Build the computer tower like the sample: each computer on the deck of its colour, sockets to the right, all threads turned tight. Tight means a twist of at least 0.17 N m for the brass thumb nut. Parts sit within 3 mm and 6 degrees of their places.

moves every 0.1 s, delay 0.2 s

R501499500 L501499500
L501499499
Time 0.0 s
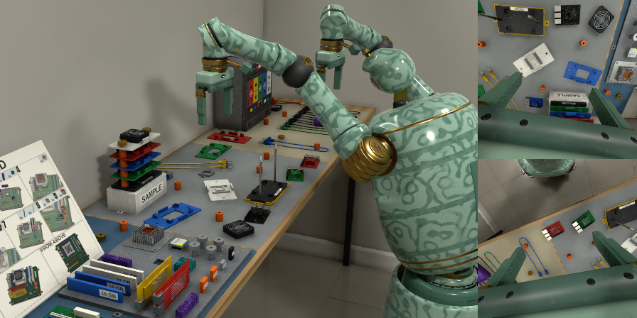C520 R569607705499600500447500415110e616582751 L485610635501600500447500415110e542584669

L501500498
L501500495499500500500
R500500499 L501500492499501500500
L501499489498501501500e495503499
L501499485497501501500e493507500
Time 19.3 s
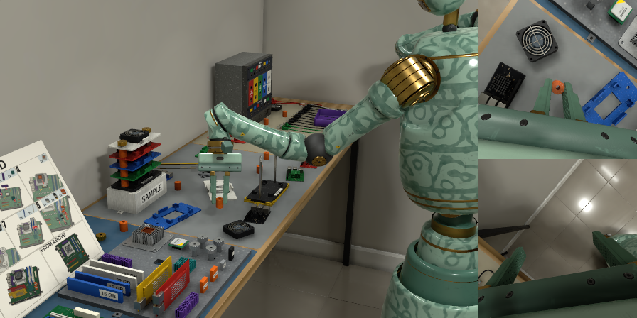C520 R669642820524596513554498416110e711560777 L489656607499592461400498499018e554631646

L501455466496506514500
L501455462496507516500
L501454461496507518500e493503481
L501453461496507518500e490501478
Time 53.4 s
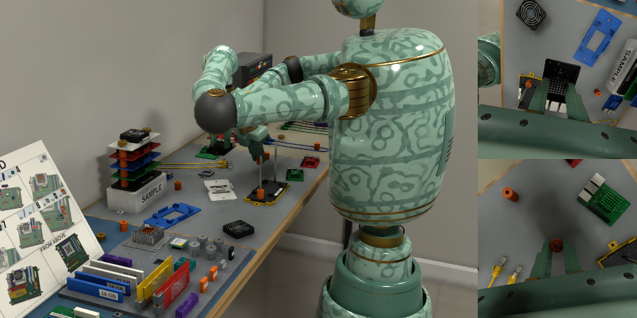C520 R517657698527592528571500430019e544592740 L489625624500600501407500537027e489581552

R506461478500491499500
R507463472500488500500
R509465468500487500500
R510470465500487499500
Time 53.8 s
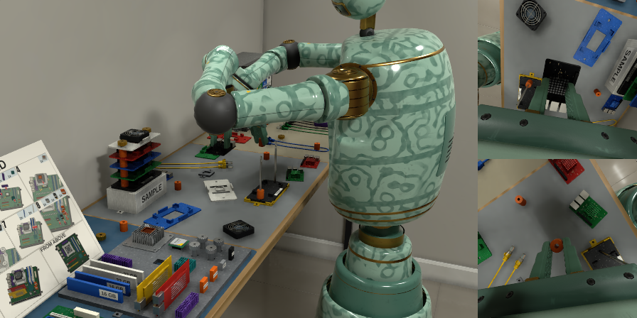C520 R519641691524592530578500437019e540579736 L488625624500600500407500537027e489581552

R511479460500487499500e486484468
R511489458500488500500
R510496463500490500500
R508499471499492500500
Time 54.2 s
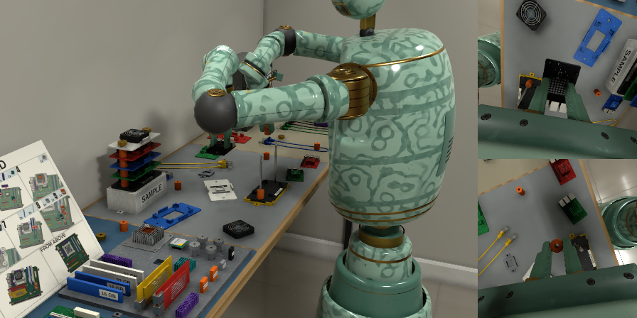C520 R523630675518592535589500454019e534571722 L488625624500600500407500537027e489581552

R505500485499496500500
R502500495
hold
hold
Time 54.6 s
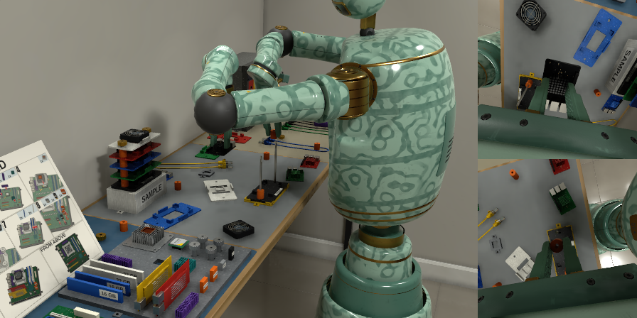C520 R525629665515592536593500462019e532570715 L488625624500600501407500537027e489581552

R501500502
R504504509
R506508516500499501500
R505510514
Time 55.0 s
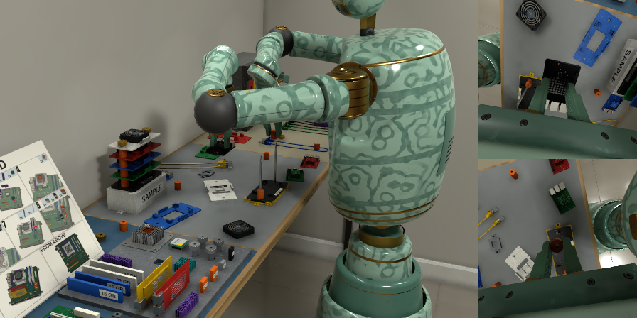C520 R525630665515592536593500462019e532571717 L488625624500600501407500537027e489581552

R503509507
R502508501
R501507500
R500506500
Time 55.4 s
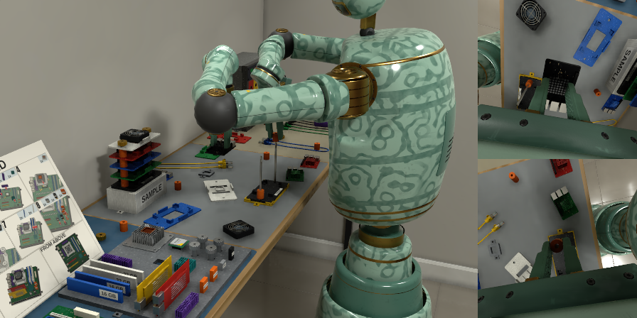C520 R527634670514592536593501463019e533574721 L488625624500600501407500537027e489581552

R500506500
hold
hold
hold
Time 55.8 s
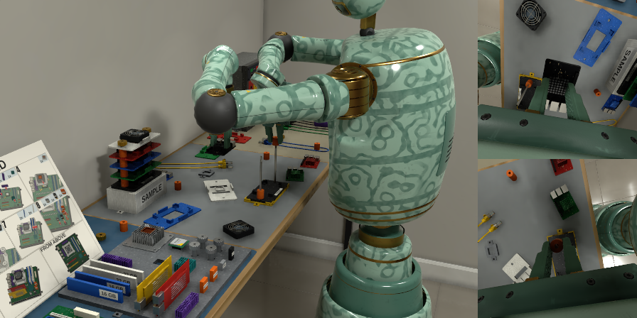C520 R527637670514592536593501463019e533576721 L488625624500600501407500537027e489581552

R501516500
R501533500
R501541500e501538498
R500541499e504540499
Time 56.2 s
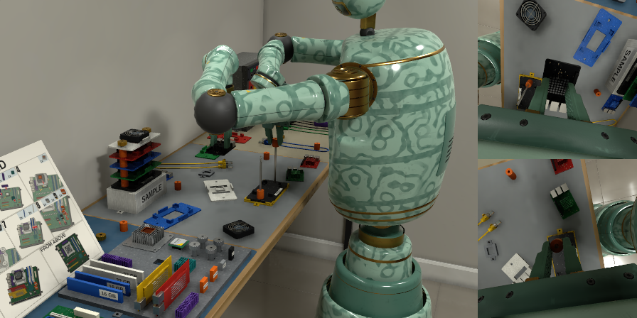C520 R527642670514592536593500463019e533582720 L489625624500600501407500537027e489581552

R500541499500501501500e506539499
R500537500e507534499
R501528500
R500519500499500500513
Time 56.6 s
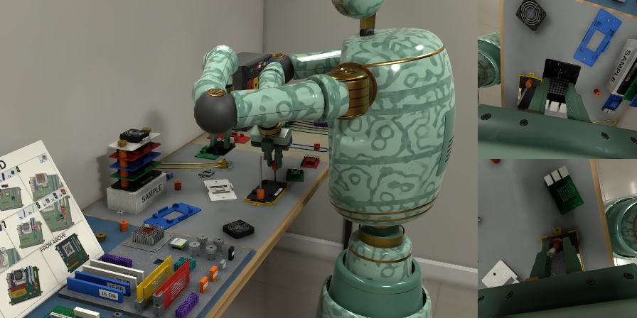C520 R527659670514592536593501462019e535598719 L489625624500600501407500537027e489581552

R501509500
R501503500
hold
hold
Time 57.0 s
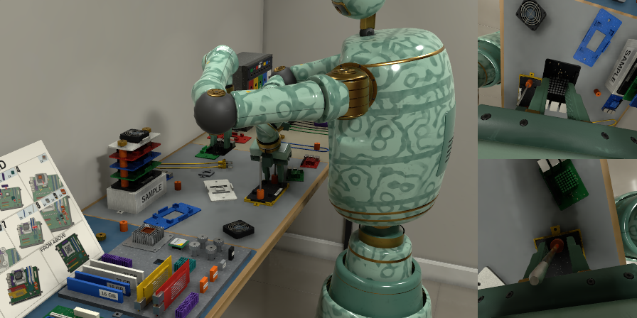C520 R527666670514592536593500462032e536602719 L488625624500600501407500537027e489581552

hold
R500483500
R500465500
R500456500e492462502
R501453500501500500500e494461501
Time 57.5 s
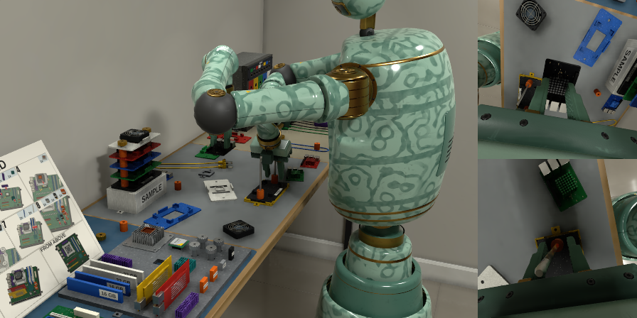C520 R527659670514592535593501462032e534596720 L488625624500600501407500537027e489581552

R501452500e496458501
R500453502500500500513e499458502
R494462512499500500500e504469512
R486472523497500500520e510483524 L502501502
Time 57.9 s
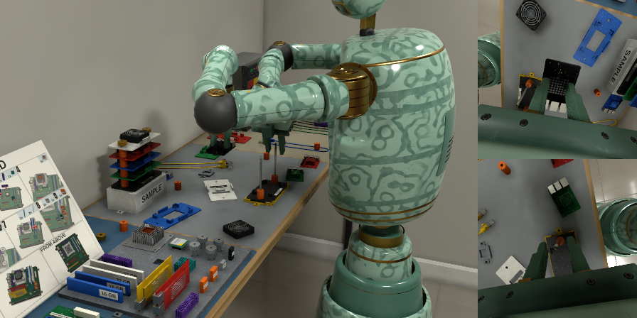C520 R527639670513593536593501462045e533578721 L488625624500600501407500537027e489581552

R479485535496500501500e515498534 L507510514
R475497542495500502512e519511538 L513520527
R473505544494500502500e521521537 L518528535
R472507544494500503504e522524533 L521531539
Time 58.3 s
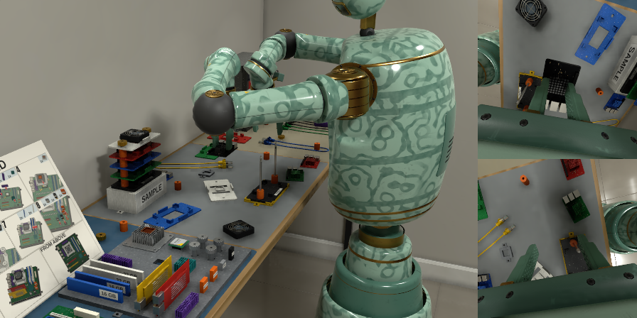C520 R519632683512595530593500462077e539576734 L491630629500600500407500537027e487584558

R473511543495500503500e521528527 L521533540
R473514543495500503503 L521532540
R473515543494500503500 L518527534
R474515543494499503503 L514520526500501500500
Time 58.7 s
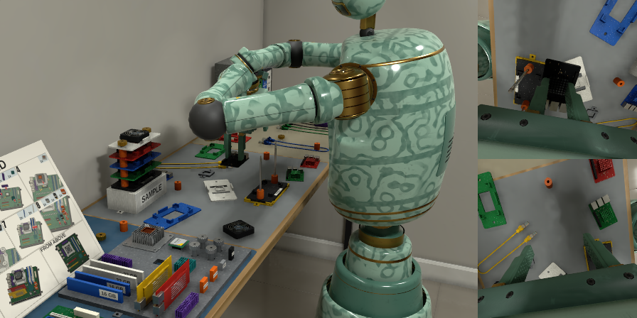C520 R507636702509597522593500462084e548588746 L500643646500600500407500537027e484593576

R473516543495500503500 L508511515
R473516542495500503503e512528502
R473515542495500504500e509526498
R473515542495500504503e505522495
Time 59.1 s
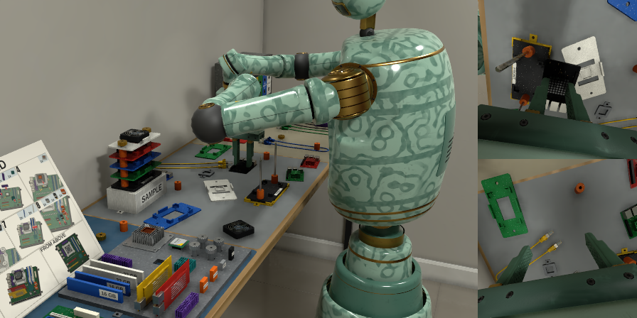C520 R496643721506599513593499462090e554599750 L504649654500600500407500538027e485597584

R473515542495500503500
R473516542495500503500
R474518539495500504500
R477521535496500504500
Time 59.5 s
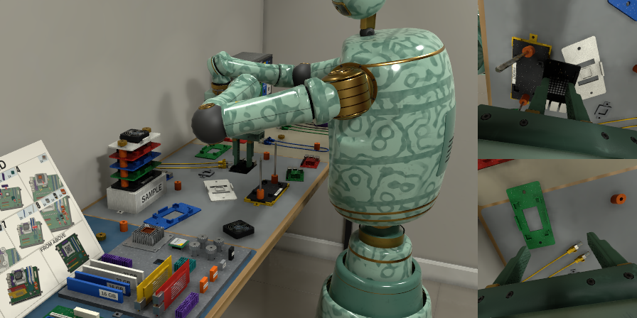C520 R485649740503600505593499462093e554606747 L503649653500600500407500538027e485597584

R486525522498500502500
R493526508500500501503
R497518501
R499506499
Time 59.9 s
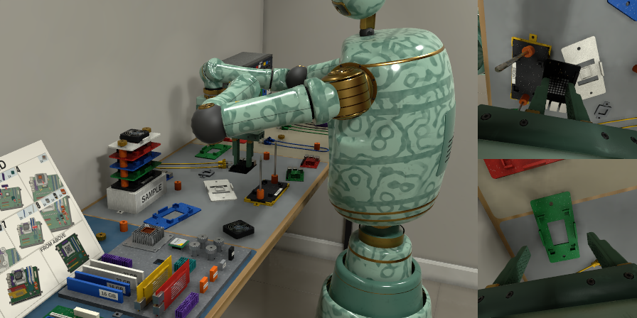C520 R479659750501600500593499462096e550607742 L503649653500600500407500538027e485597584

hold
R500500499500500501500
hold
L501500500
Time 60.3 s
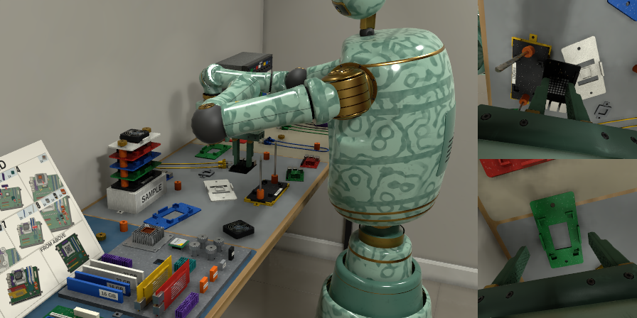C520 R479661750500600500593500462096e550608741 L503649653500600500407500538027e485597584

R501499499
hold
hold
L502500500
L511507503
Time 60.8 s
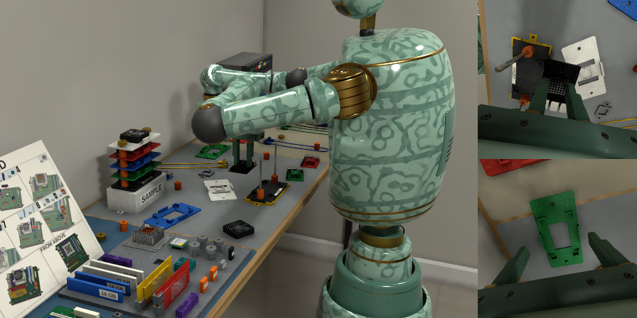C520 R479661750500600500593500462096e551608742 L504649653500600500407500538027e485597584

L522514506
L528516506500499501500
L529515503
L526512497
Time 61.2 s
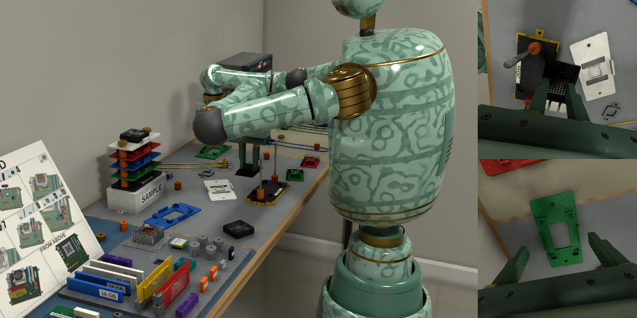C520 R479661750500600500593500462096e551608742 L511654655500600500407500537027e486601588

L524510493
L517511494
L509513497
L504512498
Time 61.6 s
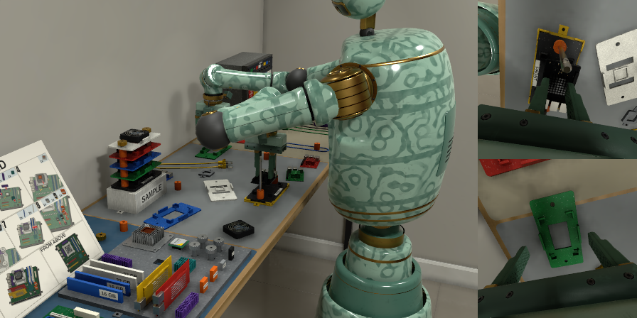C520 R479661750500600500593500462096e551608741 L521659654499600500407499537027e487604590

L501510499
L500508500
L500507500
hold
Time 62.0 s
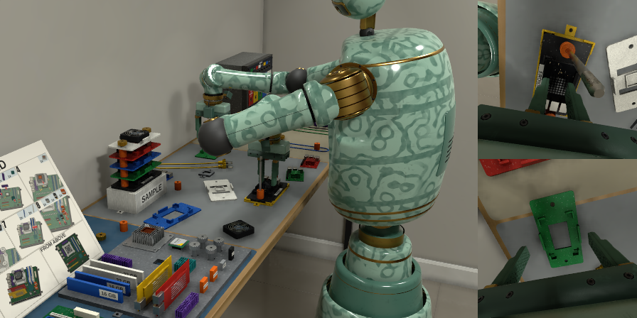C520 R479661750500600500593500462096e551608742 L522664653500600500407500537027e488608590

hold
hold
L500500500500500500511
hold
hold
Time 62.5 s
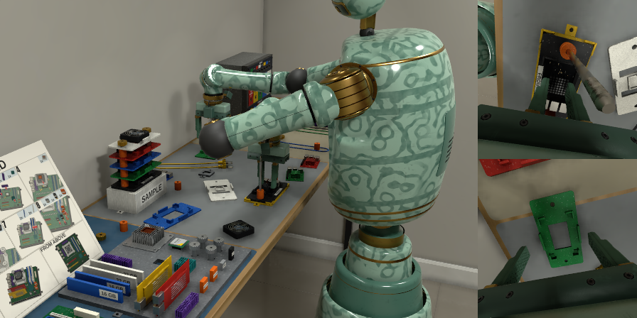C520 R479661750500600500593500462096e551608742 L522665653500600500407500537027e489608590

hold
R500500499 L501497500
R502504497 L501482499
R504508495 L501465499
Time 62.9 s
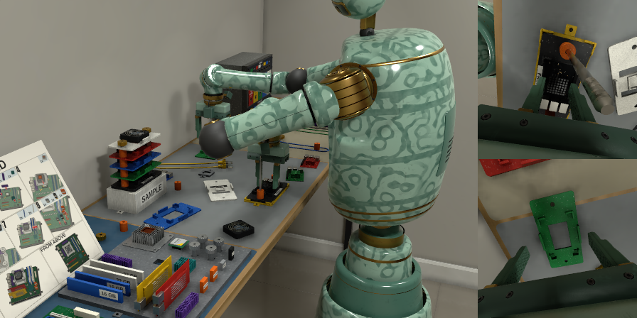C520 R479661750500600500593500462096e551608741 L521665653500600500407500537038e488608590

R503510496 L500454500
R501511499 L500451500e491462506
R500511500 L500450499
R500511499 L499451497500500500503
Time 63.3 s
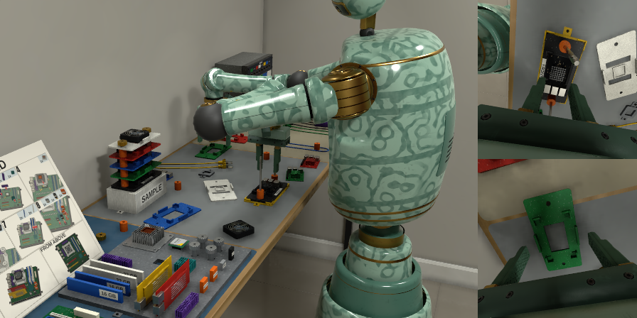C520 R479666749500600500593500462096e551610741 L521648653499600500407499537038e484594592

R501511499 L489459486
R501511500500500500500 L478468473
R500506499 L470480464e500491450
L465489460499500500504e504501444
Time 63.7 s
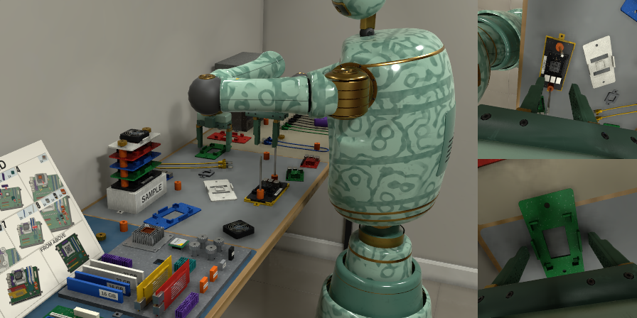C520 R480671748500600500593500462096e551612740 L517630648499600500407499537041e482579584

L464500458499500500500
L466508460
L471511466
L478510474
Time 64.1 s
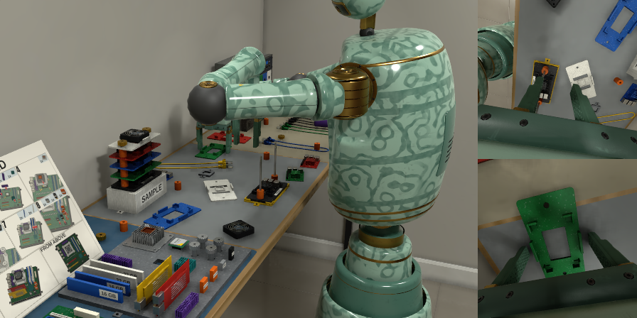C520 R480671748500600500593500462096e551612739 L502629631500600500407500537045e486582561

L487507485
hold
L500500499
hold
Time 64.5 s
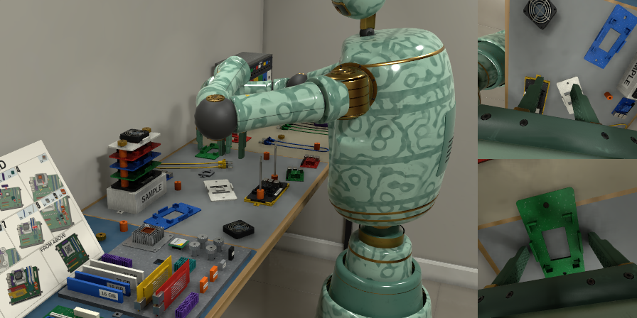C520 R479671748500600500593500462096e551612739 L496632623500600500407500537045e489584552

R500500500500500500474
hold
hold
hold
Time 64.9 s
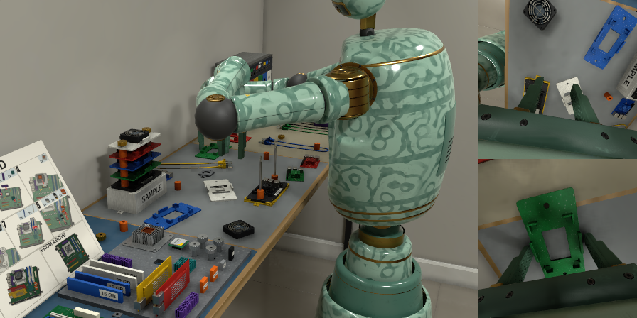C520 R479671748500600500593500462075e551612739 L496632623499600500407500537045e489584552

R501496500
R501483500500500500494
R501468500
R502461497
R504461492
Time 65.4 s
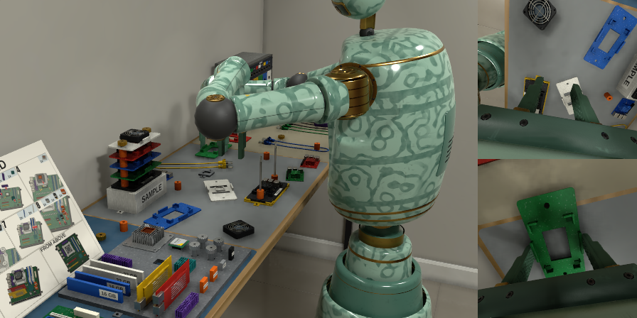C520 R479666748500600500593500462075e552610741 L496632623499600500407500537045e489584552

R509465478
R515471463
R520478455
R522481451
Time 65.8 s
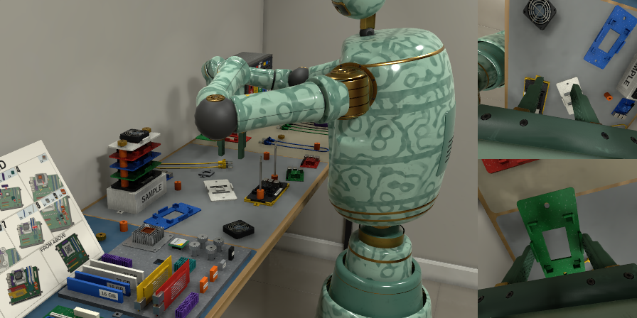C520 R482651742499600501593501462075e554608746 L496632623499600500407500537045e489584552

R522483449499499498500
R522483449
R522483449
R522483449
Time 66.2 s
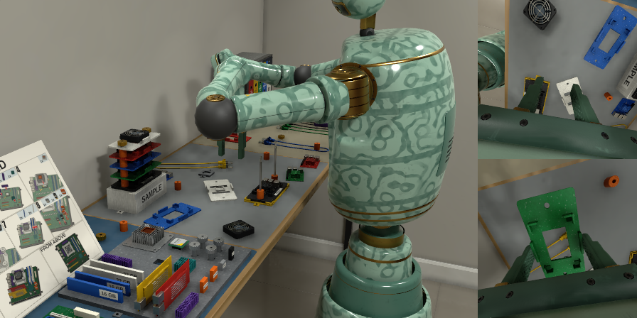C520 R490643722499600501593501463075e555605748 L496632623499600500407500537045e489584552

R522483450
R522483450
R522485448
R522488447e481487481
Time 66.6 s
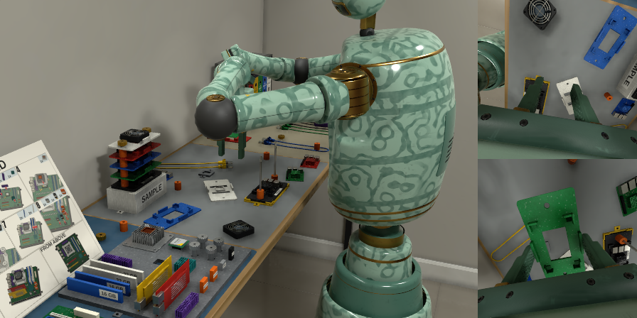C520 R499636700499600500593501463075e550597747 L496632623499600500407500537045e489584552

R522492447e480490477
R522496448500500499500e480492475
R519498457
R514499466
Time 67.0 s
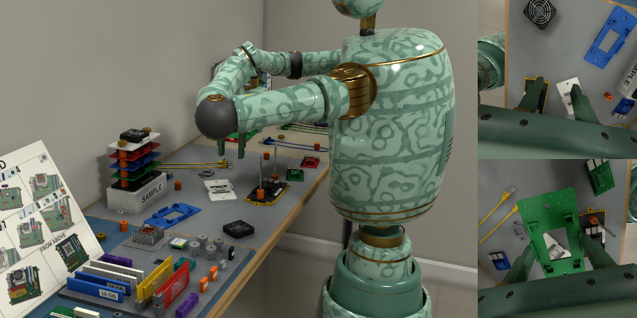C520 R508632678499600500593501463075e542592738 L496632623499600500407500537045e489584552

R508499481
hold
hold
hold
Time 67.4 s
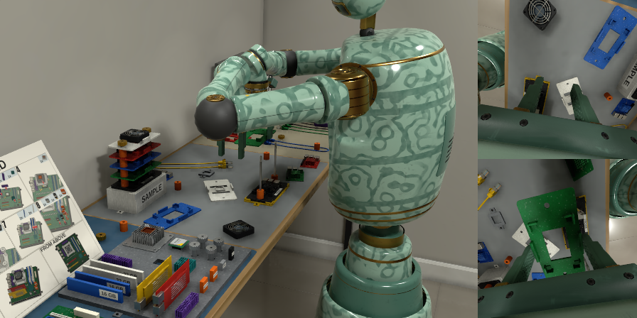C520 R512631666500600500593500463075e539591732 L496632623499600500407499537045e489584552

R502500498
R508502490
R515504482499500501500
R518504479
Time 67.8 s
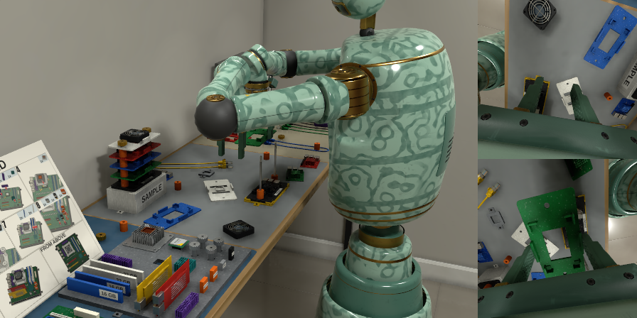C520 R513632666500600500593500463075e538591731 L496632623499600500407500537045e489584552

R518505480
R513506485
R508506492
R504507497
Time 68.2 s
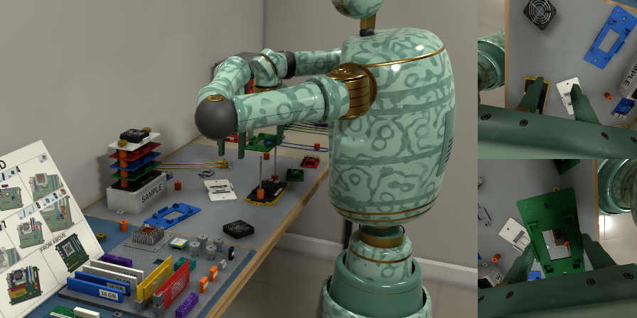C520 R520634657499600499593501463075e536591727 L496632623499600500407500537045e489584552

R501507499
R500507499
R500507500
R501504500500501501500
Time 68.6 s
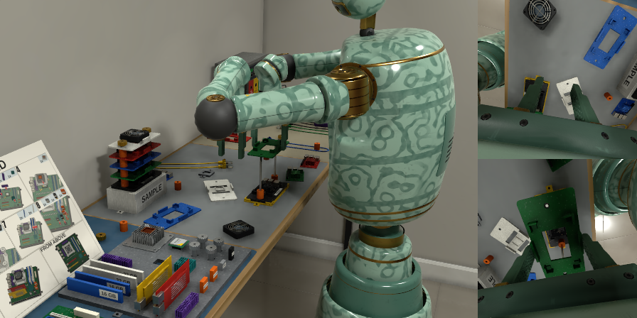C520 R521637656499600499593500463075e536594726 L496632623499600500407500537045e489584552

hold
R501499500500500500500
R500500500
hold
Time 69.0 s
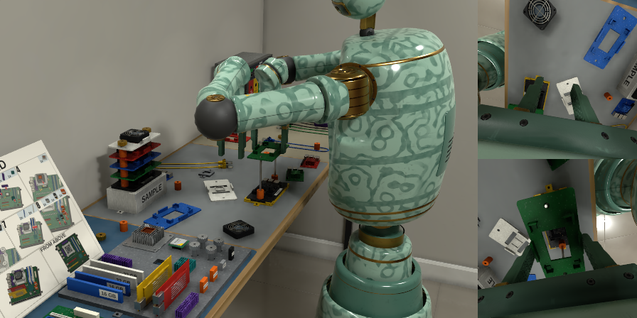C520 R521639656498600499592501462075e536595726 L496632623499600500407500537045e489584552

R501502500
R501512500
R500525500
R500532500e509531499
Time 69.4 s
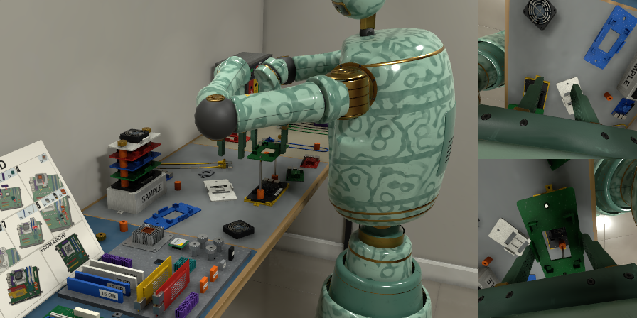C520 R521640656499600499593501462075e537597726 L496632623499600500407500537045e489584552

R500534500
R501532500
R501527500
R500521500
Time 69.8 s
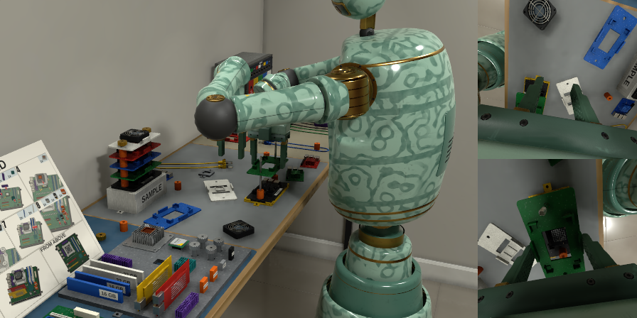C520 R521654656499600499593500462075e541609725 L496632623499600500407500537045e489584552

R500515500500500501513
R501507500
R501502500
hold
